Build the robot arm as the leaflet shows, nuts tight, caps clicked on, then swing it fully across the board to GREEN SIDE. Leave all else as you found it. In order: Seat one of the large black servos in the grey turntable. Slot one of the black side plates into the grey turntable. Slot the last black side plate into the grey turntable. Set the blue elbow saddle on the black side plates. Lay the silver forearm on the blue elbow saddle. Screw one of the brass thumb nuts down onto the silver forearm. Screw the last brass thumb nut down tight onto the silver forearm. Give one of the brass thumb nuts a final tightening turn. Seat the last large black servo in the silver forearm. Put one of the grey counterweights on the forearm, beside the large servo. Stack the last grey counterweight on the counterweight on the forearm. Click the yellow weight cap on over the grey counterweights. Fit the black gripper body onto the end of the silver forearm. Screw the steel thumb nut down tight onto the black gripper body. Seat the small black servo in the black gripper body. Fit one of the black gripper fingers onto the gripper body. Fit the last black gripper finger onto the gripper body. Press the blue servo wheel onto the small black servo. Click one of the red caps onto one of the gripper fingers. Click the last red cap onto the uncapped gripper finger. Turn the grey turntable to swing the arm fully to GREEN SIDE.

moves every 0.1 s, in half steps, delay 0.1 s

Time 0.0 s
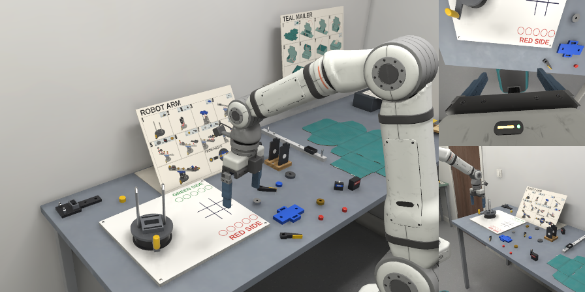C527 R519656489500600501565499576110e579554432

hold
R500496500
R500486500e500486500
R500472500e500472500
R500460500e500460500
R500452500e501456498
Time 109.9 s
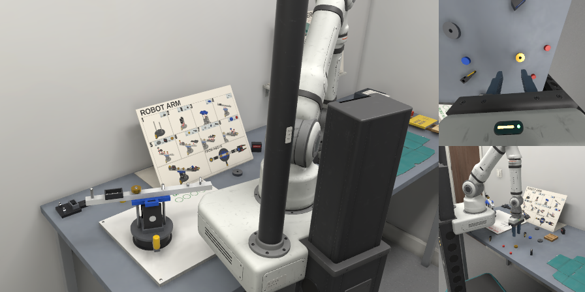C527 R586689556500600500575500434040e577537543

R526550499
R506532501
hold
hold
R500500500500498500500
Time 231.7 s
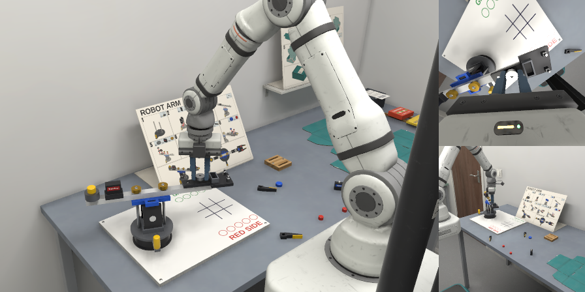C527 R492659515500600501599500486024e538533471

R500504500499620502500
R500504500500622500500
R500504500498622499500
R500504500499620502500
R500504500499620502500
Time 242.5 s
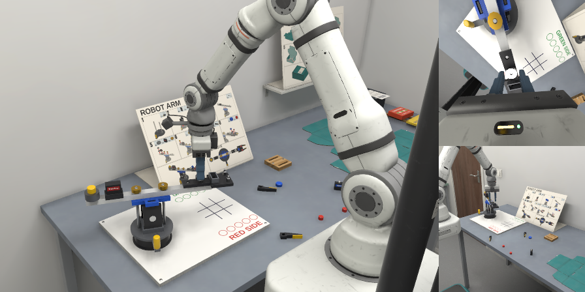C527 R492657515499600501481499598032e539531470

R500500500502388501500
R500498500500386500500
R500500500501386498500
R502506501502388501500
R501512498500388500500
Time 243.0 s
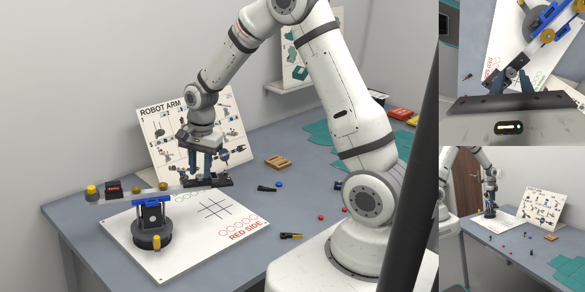C527 R492657515499600501406499533032e539531470

R501514498500386500500
R500514500500394500500
R500508500502434501500
R500502500502474501500
hold
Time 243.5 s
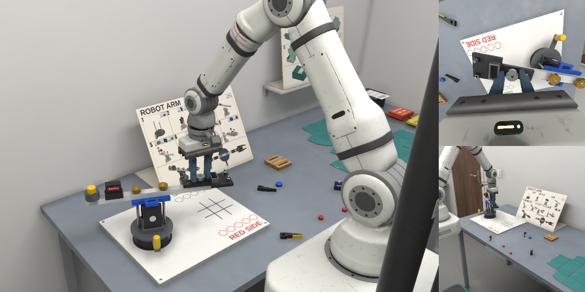C527 R492660515499600501415499447032e538533471

hold
R500500500500502500468
hold
hold
hold
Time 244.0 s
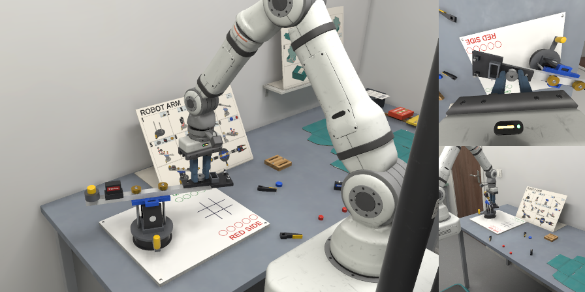C527 R492660515499600501417499445026e538533471

R502500501500508500500
R502500501498546499500
R500500500498588499500
R500500500500608500500
R500500500500612500500
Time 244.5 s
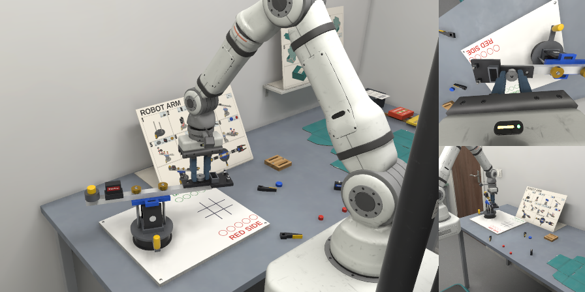C527 R492660515499600500403499475025e538533471

R500500500500614500500
R500500500500614500500
R500500500500614500500
R500500500500614500500
R500500500498612499500
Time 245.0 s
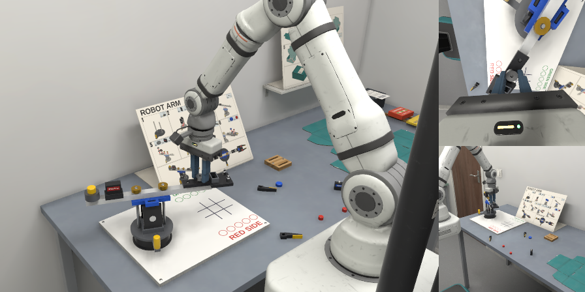C527 R492660515499600502429498571025e538533471

R500500500497612501500
R500500500499614502500
R500500500500614500500
R500500500500614500500
R500500500500614500500
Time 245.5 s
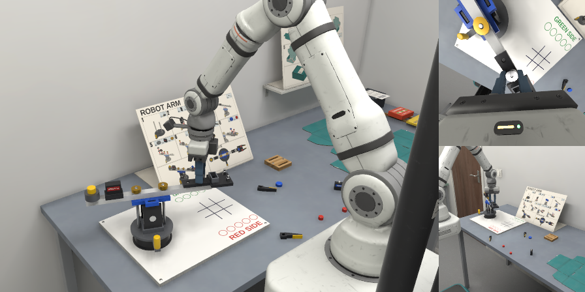C527 R492660515499600501525499597025e538533471

R500500500500612500500
R500500500500612500500
R500500500500614500500
R500500500500614500500
R502500501500614500500
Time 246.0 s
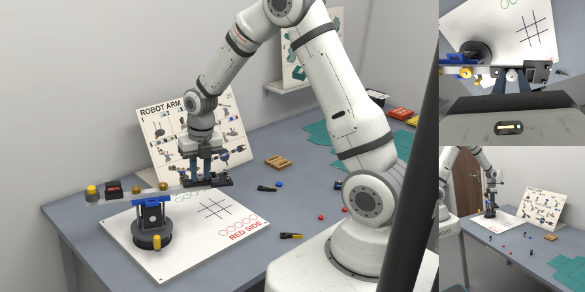C527 R492660515500600501596500527025e538533471

R502500501499614502500
R502500501499612502500
R500500500498612499500
R501500498498614499500
R501500498498614499500
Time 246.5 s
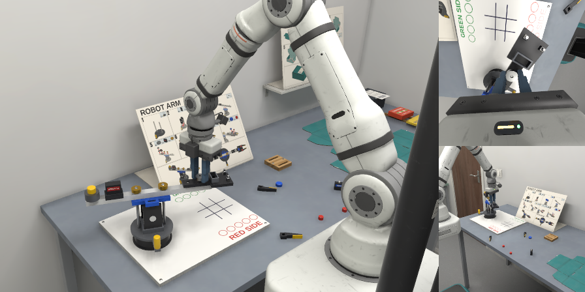C527 R492660515499600501572501431024e538533471

R500500500500614500500
R500500500500614500500
R500500500497612501500
R500500500499604502500
R500500500500568500500
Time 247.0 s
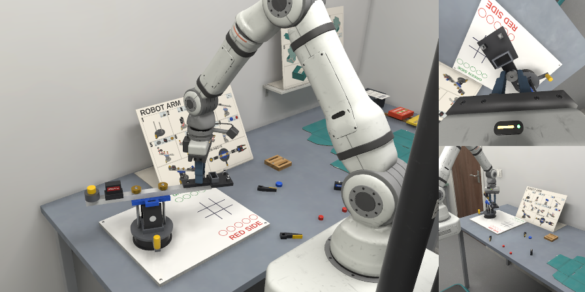C527 R492660515499600501477500403024e538533471

hold
R500500500500504500500
hold
R500500500500500500510
R500500500500500500507
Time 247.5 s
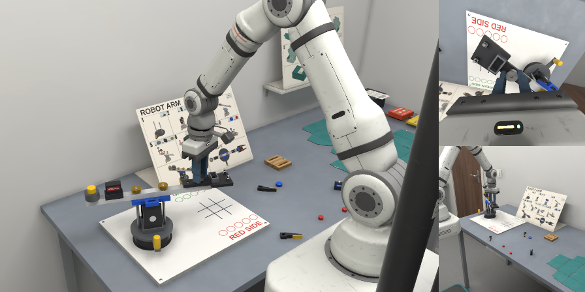C527 R492660515499600501449500414024e538533471

hold
hold
R501498498500492500500
R501494498500454500500
R500488500500412500500
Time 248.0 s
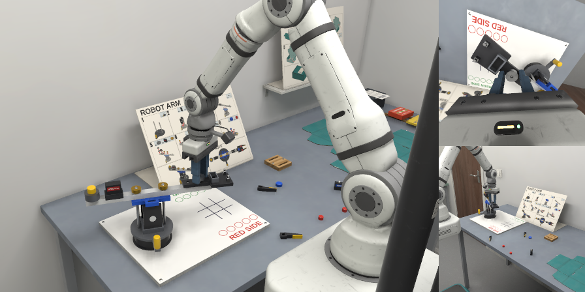C527 R492660515499600501454500411031e538533471

R502484501500392500500
R502486501500388500500
R500492500500386500500
R500496500500386500500
R500498500500386500500
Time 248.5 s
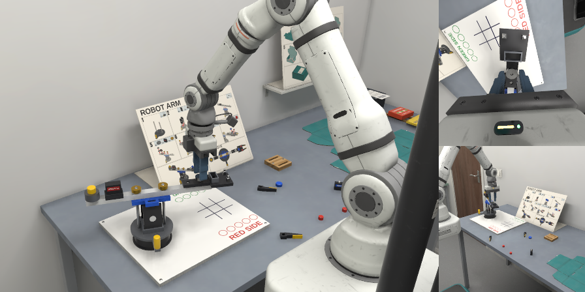C527 R492657515499600500550501413031e539532470

R500500500500386500500
R500500500502388501500
R500500500502388501500
R500500500501386498500
R500500500501386498500
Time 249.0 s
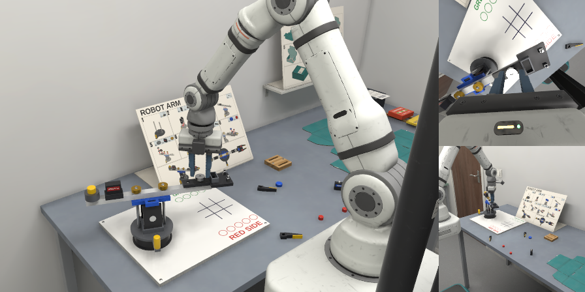C527 R492657515499600501600501499031e539531470

R500500500500388500500
R500498500500388500500
R500498500500386500500
R500500500500386500500
R500500500500388500500
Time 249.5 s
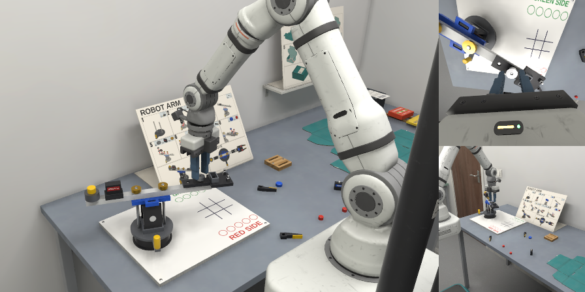C527 R492657515499600501551499586031e539532470

R500500500502388501500
R500500500502386501500
R501500498501386498500
R500500500501386498500
R500500500500388500500
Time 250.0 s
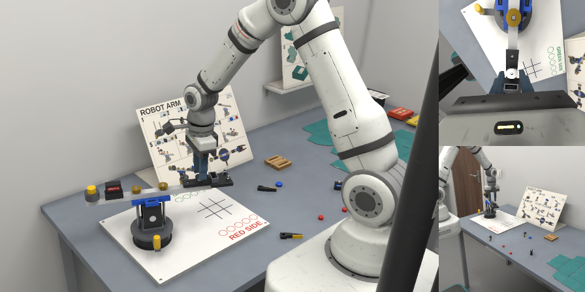C527 R492657515499600501452499588031e539531470

R500498500500388500500
R500500500502386501500
R500506500502386501500
R501512498500388500500
R500514500500388500500
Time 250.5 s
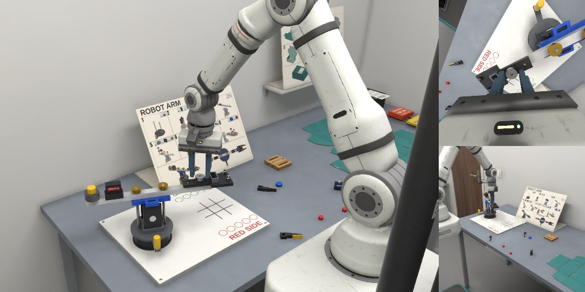C527 R492658515499600501400499503031e539532470

R500514500500394500500
R502508501500432500500
hold
R500500500
R500500500502500501500
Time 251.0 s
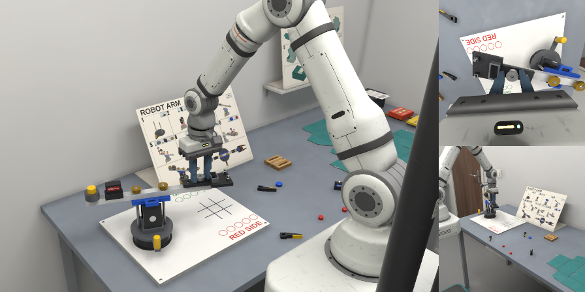C527 R492660515499600500417499445031e538533471

hold
R501498498500500500500
R501498498500500500469
hold
R500500500
hold
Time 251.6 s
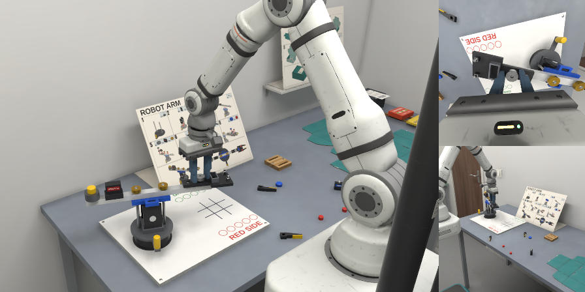C527 R492660515499600501417499445030e538533471

hold
hold
R500500500498508499500
R500500500498546499500
R500500500500588500500
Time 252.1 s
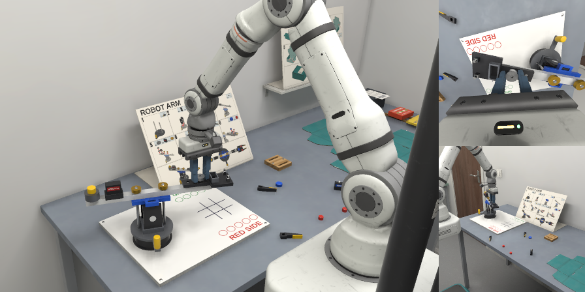C527 R492660515499600500414499450026e538533471

R500500500500610500500
R500500500500614500500
R500500500500612500500
R500500500500612500500
R502500501500614500500
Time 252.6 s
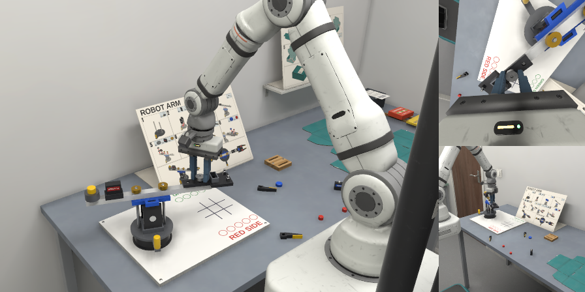C527 R492660515499600501411498545026e538533471

R502500501498614499500
R502502501498614499500
R502502501500614500500
R501500498500612500500
R501502498498612499500
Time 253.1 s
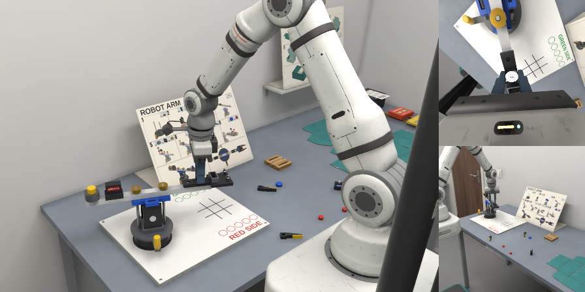C527 R492660515499600502494498600026e538533471

R503502499498614499500
R503502499500614500500
R502502501499614502500
R502502501499614502500
R502502501498614499500
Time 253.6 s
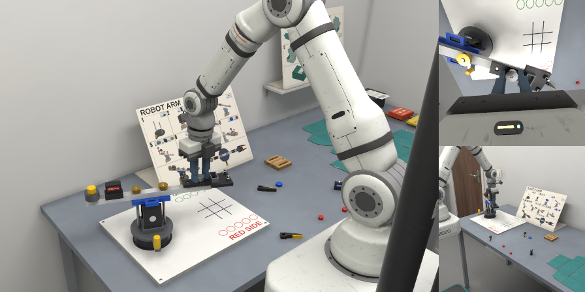C527 R492660515499600501583500555026e538533471

R500502500498612499500
R500502500500612500500
R500502500500614500500
R500502500500614500500
R500502500500614500500
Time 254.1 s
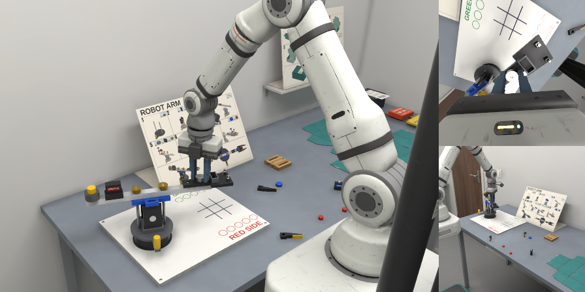C527 R492660515500600501590501456026e538533471

R500502500500614500500
R500502500500614500500
R500502500500614500500
R500502500497612501500
R500502500497612501500
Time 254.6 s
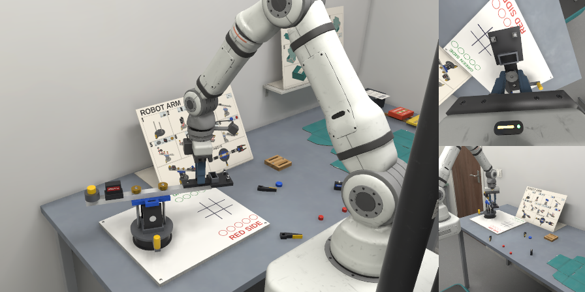C527 R492660515499600501508501400026e538533471

R500502500500606500500
R500502500500568500500
R500502500500526500500
hold
hold
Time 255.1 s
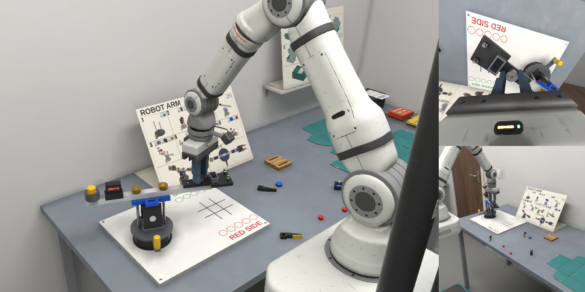C527 R492660515499600501449500414026e538533471

R500500500500498500510
R500500500500498500506
hold
hold
R500500500500492500500
R500494500500454500500
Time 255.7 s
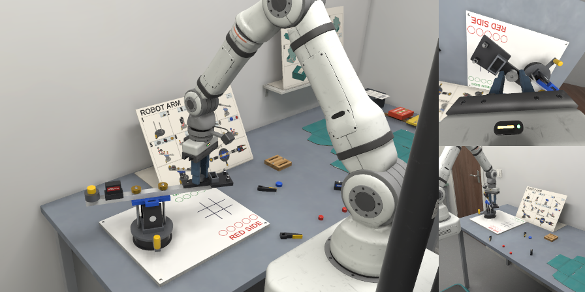C527 R492661515499600501449500414032e538533471

R500488500500412500500
R500484500500392500500
R502484501500388500500
R499490502500386500500
R500498500500386500500
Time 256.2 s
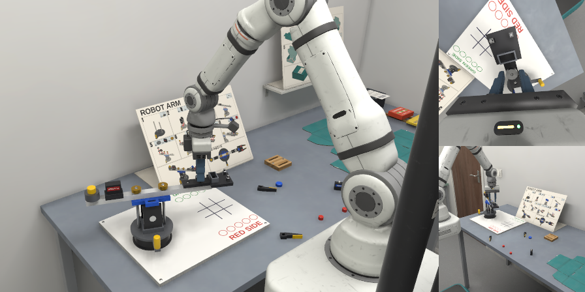C527 R492658515499600500520500402032e539532470

R500500500500386500500
R500500500502388501500
R500500500502388501500
R501500498501386498500
R500500500501386498500
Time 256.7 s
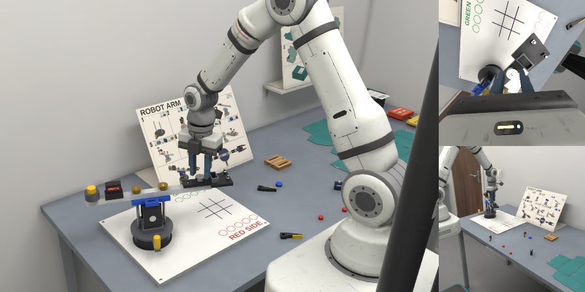C527 R492657515499600501595501468032e539532470

R500500500500388500500
R502500501500388500500
R500500500500386500500
R500498500500386500500
R500498500500388500500
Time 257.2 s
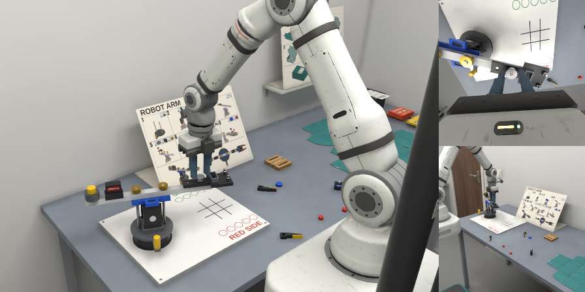C527 R492658515499600501575500566032e539532470

R500500500500388500500
R500500500502386501500
R500500500502386501500
R500500500503388499500
R500500500501388498500
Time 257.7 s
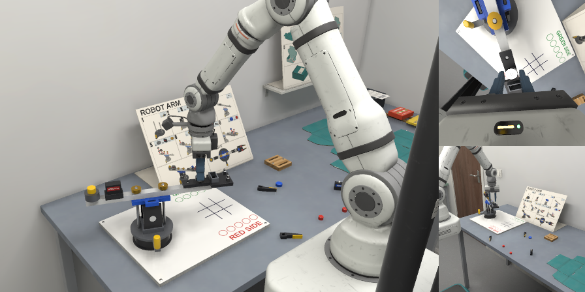C527 R492657515499600501481499598032e539532470

R500500500500386500500
R500498500500386500500
R501500498500386500500
R501506498500388500500
R500512500502388501500
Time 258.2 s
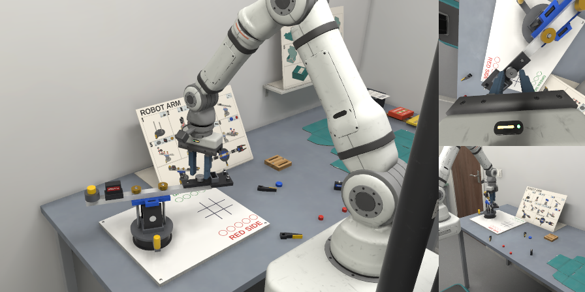C527 R492657515499600501406499533032e539532470

R500514500502386501500
R500514500500394500500
R500508500500434500500
R502502501500474500500
hold
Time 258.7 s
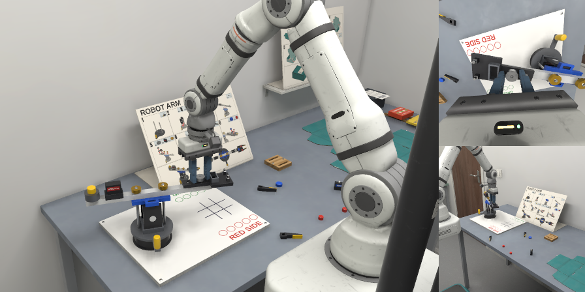C527 R492661515499600500415499447032e538533471

hold
R500500500500502500468
hold
hold
hold
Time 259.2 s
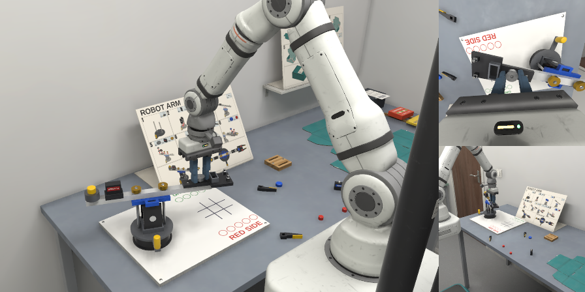C527 R492661515499600500417499445026e538533471

R500500500500508500500
R500500500500548500500
R500500500500592500500
R500500500500612500500
R500500500500616500500
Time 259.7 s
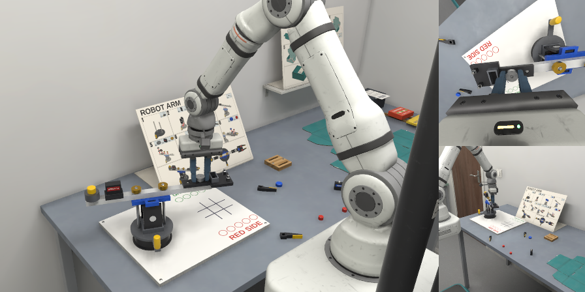C527 R492661515499600501401499486025e538533471

R500500500500618500500
R500500500498618499500
R500500500498618499500
R500500500500618500500
R500500500500616500500
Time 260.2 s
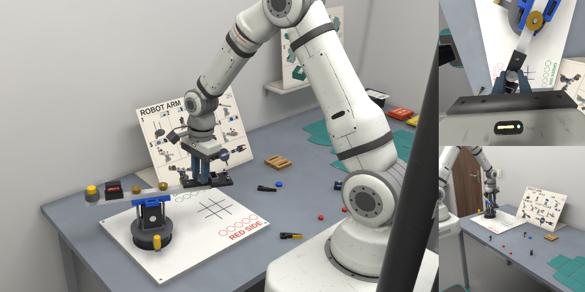C527 R492661515499600501441498581025e538533471

R500500500500616500500
R500500500500618500500
R500500500499618502500
R500500500499618502500
R500500500500618500500
